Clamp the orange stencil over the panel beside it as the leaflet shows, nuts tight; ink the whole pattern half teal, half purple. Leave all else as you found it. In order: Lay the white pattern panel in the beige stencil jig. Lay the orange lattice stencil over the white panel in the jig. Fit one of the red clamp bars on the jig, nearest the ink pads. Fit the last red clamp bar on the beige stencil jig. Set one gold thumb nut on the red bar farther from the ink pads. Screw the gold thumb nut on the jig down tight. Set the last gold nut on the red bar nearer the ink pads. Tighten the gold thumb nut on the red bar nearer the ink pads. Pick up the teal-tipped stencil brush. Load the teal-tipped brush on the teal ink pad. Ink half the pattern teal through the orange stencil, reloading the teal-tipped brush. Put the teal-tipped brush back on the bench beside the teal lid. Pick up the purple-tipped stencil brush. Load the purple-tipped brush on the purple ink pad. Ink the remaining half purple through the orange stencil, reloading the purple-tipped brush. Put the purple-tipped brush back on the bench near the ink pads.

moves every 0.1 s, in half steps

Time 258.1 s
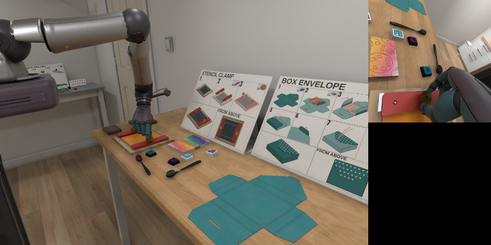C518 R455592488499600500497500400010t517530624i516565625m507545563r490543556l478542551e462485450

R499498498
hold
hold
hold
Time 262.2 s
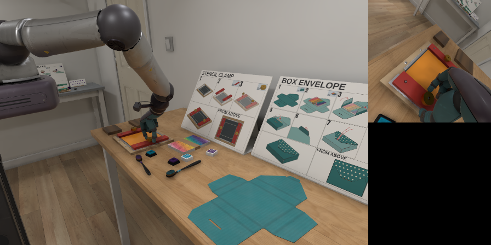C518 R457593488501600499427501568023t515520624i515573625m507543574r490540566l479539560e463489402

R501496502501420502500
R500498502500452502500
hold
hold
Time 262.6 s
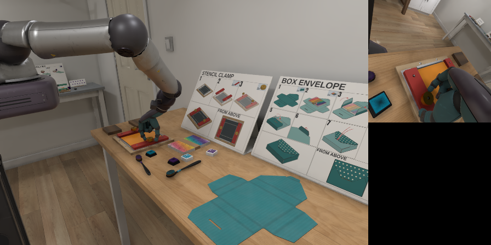C518 R457592488500600500407500537023t515520624i515573625m507543574r490540566l479539560e465493410

hold
hold
Rt500511500i500489500
hold
Rt500511500
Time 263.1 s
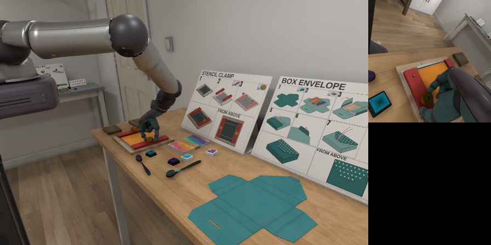C518 R457592488500600500407500537017t515524625i515569626m507543574r490540566l479539560e465492410

Rt500507498i501492498r500500499l500500499
Rt501504498i502492497m500500498r500500498l500501498
Rt501509498i502486497r500500497
R500498498500510500500t501511498i502485497m500500497r500500497l500501498
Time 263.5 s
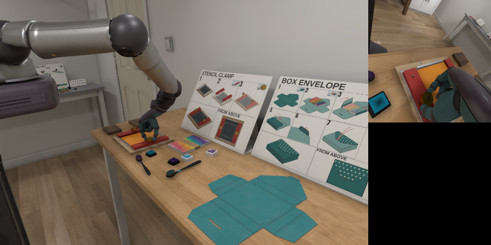C518 R457592488500600500407500537013t515528624i515568625m507543573r490540565l479539558e465493410

R500498498500524500500t501512497i502484496m500500497l500500498
R499500498500538500500t501512497i503484496r500501498
R499500498500544498500t502513496i503483495e491496461
R499500498500546498500t502515496i503482495m499500499
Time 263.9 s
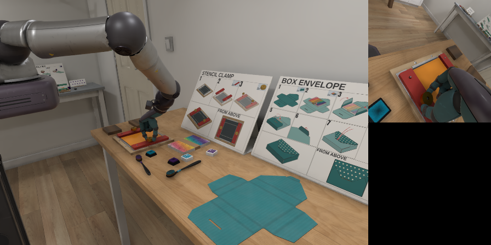C518 R457592488500600500416500554011t514529624i515566626m507543570r490541562l478540556e464491406

R500498498500546500500t503516495l501500499
R500498498502546500500t503517495i503481494r500500499
R499498498502546500500t503518494i502480493m500500499
R499498498500546498500t503519494i502478493l500501499
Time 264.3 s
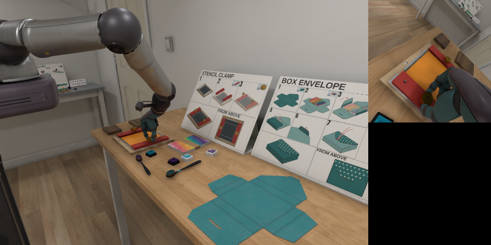C518 R457592488500600500431500573010t515530624i516566626m506543569r490541561l479540555e462489400

R499498498500546500500
R500498500500546500500t503521493i504477492m500501499r500501499
R500498500500546500500t503522492i504476491
R499498498500546498500t503523492i504475491
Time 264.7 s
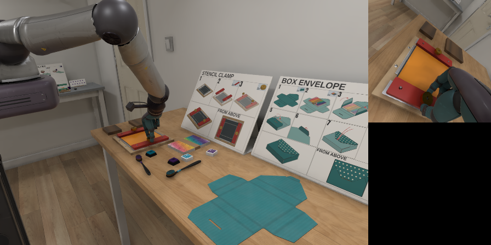C518 R457592488500600500457500590010t515530624i515566626m506544568r490541560l479541555e461484398

R498498500500546498500t503524491i504474490m500500499r500500499l500500499
R498500500500546498500t503526491i505473490
R498500500500546500500t503527490i505472489
R500500500500546500500i505472488m500500499
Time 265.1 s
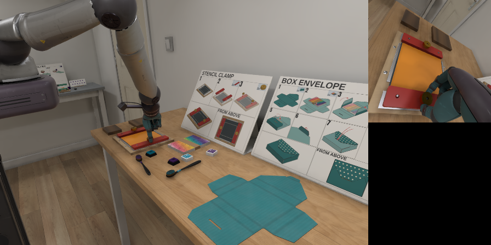C518 R457592488500600500484500599010t515529624i519565626m506544567r490541559l478541554e461476402

R496500499500546500500t504529488i501471487r499501499
R494500499500546500500t507530487i499470486
R496500499500546500500t510531487i499470486m500500499l500500499
R500500498498546500500t512533486i502469486r500500499
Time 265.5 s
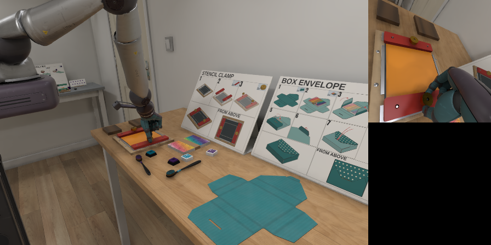C518 R457592488500600501512499599010t511529624i516564625m506544566r490542559l478541553e462467412

R500500498498546500500t513535485
R500500498498546500500t514536484
R494500499500546500500t512537483i506469486m500500499l501501499
R492498500500540500500
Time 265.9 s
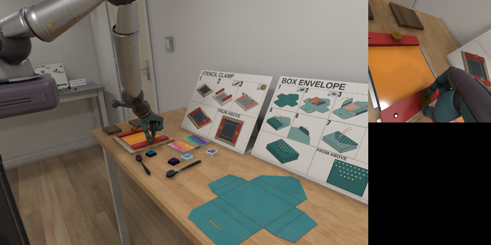C518 R458592488500600500539500592008t512530624i515562625m506544565r490542558l478541553e461462424

R489498501500530500500t513537482i507469485r500501499
R484498504500520502500i507469484
R477498509500514502500t508530484i507467481m500501499
R474500506499512504500t505516492i506470483r500500499l500500499
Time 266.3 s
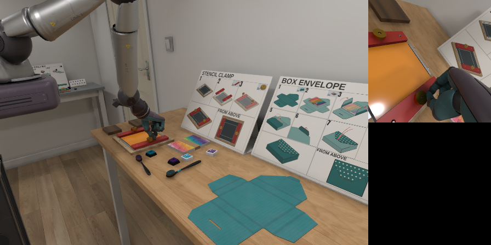C518 R460592487501600500554499584000t513551616i517554623m506544564r490543557l479541552e461460429

R476500504500512502500t505513494i505473485
R475500502499518504500t506510496i505476488
R475500500499528504500t505503499i503482492m500500499r500501499
R475500500501538504500t505497502i502488495
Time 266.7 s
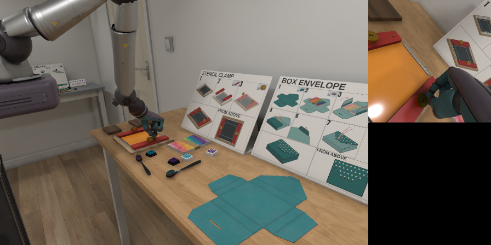C518 R460592488502600500564499577000t512553617i517554624m506545563r490543556l478541551e460460433

R475502500501542504500t504492504i501492498
R475502500501542504500t504489505i500495499
R477502502499542504500t504487505i500497499
R477502502499544504500t504486505i500499499m500500502r500499501l500500501
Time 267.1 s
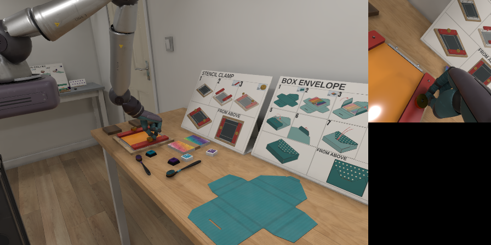C518 R460592487502600500582498557000t511552617i517555625m506545562r490543556l478541551e459461439

R478502505499544504500t505485506i500500499m500500503r500499502l500499502e499514535
R478502505499534504500t505484506i500501500m500499504r500499503l501499503e499514527
Rm500499504r500499503l501499503e500512516
R480504507501506502500t506486506i500498500r500499503
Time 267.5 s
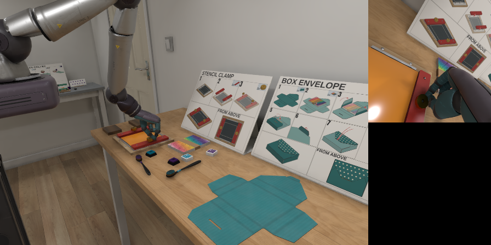C518 R459592487501600499593499538000t509551618i516557624m507544566r490542559l479540554e459462444

Rt506488505i500496499r500499501
hold
R498498500500500500500t506487506i500497500
hold
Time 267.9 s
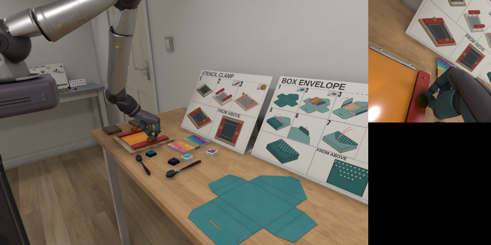C518 R459592487502600500593498536000t509550618i516557625m507544568r490541560l479540555e459462444

R496500501
Ri500500499m500500501r500500501
Ri500500499
R498498500500500500500l500500501
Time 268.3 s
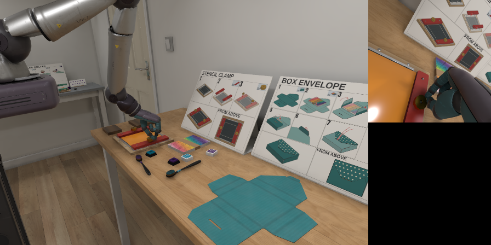C518 R460591487503600500593498536000t510547620i516556625m507544569r490541561l479540555e459462444

hold
R498500500t505492503
hold
hold
hold
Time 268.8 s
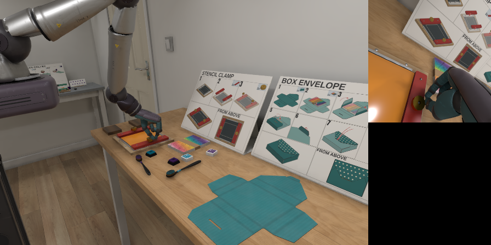C518 R461591486503600499594497535000t512544621i516556624m507544569r490541561l479540556e459461444

R498498500500500500500
hold
hold
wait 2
R486504505501498502500t502494502i500502501m500500501
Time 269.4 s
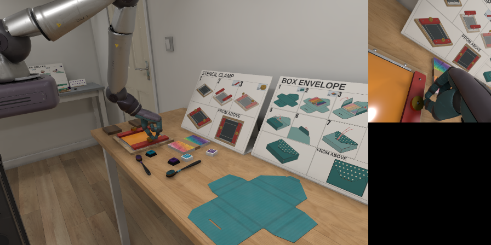C518 R461591486504600499594497535000t513542622i516556624m507544569r490541561l479540556e459461444

R474510512502494507500t502486502i499510501m500500502r500500502l500500502
R468512513502494509500t502478503i499518501m500499504
R472512512t503474503i499518500
Rt507471504m500500502r500500502l500500502
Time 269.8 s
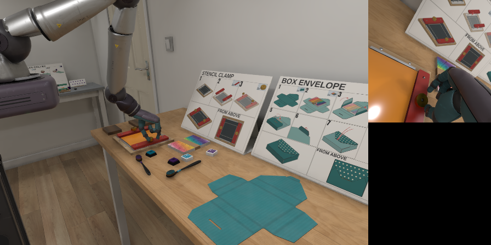C518 R458592487500600500593500537019t511525623i515574625m507543573r490541563l478540557e459461444

Rt511477502m500501502
Rt503493500r500500502
Rt500502500r500499501l501499501
Rt498505500r500499501
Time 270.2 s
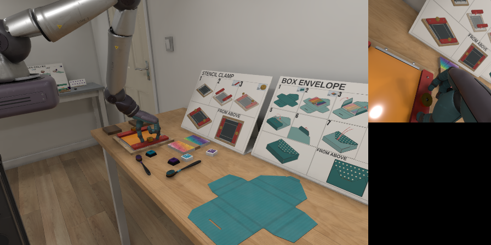C518 R457592488500600500593500537031t516514624i515576625m507544574r490541565l479539559e459463445

R500498498t498504500
hold
R503500497t500505500i501495500m500500499
R503500497t501511499i501489499m500500497r500500497l500500498
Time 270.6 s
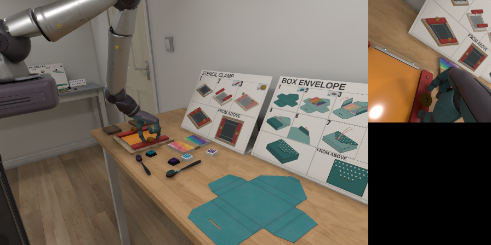C518 R458592488500600500593500537025t515519624i516574625m507544574r490540566l479539560e459462444

R503500497t500500501i500501500m499500500r499500500l499500500
Rr500500501l500500501
Rt499497501i499503501m500500502r500500502l500500501
R496500499500508500500
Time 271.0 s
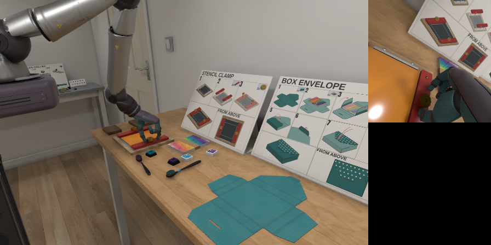C518 R458592487500600500593500537024t515520625i515575625m506544574r490540566l479539560e459462444

R492500500500524500500
R491500502500550500500
R493500502500580500500t500500499e498528541
R496500501500590500500
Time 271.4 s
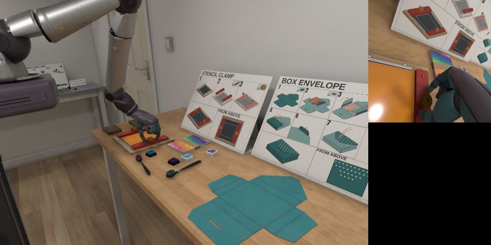C518 R457592488500600501600500505023t515520624i515573626m506544574r490540566l479539560e459464448

R494500499500584500500
R495500497498558500500i500499499
R497500497498532500500t500501500
Ri500500499
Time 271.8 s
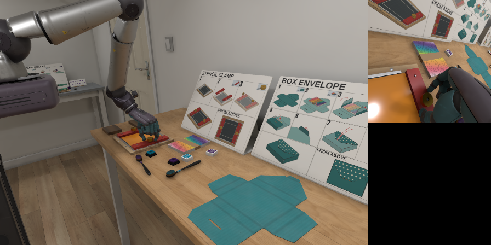C518 R457592488500600500596500472022t515521624i515572625m506544574r490540566l479539560e459468453

Ri500501500
Ri500501501
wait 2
R500498498i500498500
Rt500511501i500487500
hold
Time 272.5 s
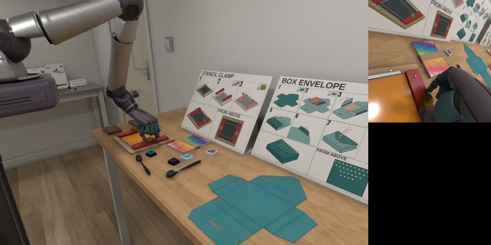C518 R457592488500600500596500471019t515523624i515570626m506544574r490540566l479539560e458468453

Rt500511500i500493499
Rt501509497i502488496m500500499r500500499
Rt503525490i505473489m500500497r500500497l500500498
Rt505538482i507464481l501500497
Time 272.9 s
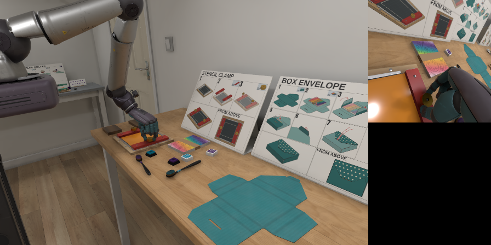C518 R457592488500600500596500471012t515527625i515564625m506544573r490540565l478539559e458468453

Rt504531487i505471487m500500497r500500497
R500498500t503525491i504476491m500500497r500500497l501501497
R500498500500504500500t502518494i502483494m500500497r500500497
R500498500500512500500t503521493i501480493m500500497r500500497l500500498
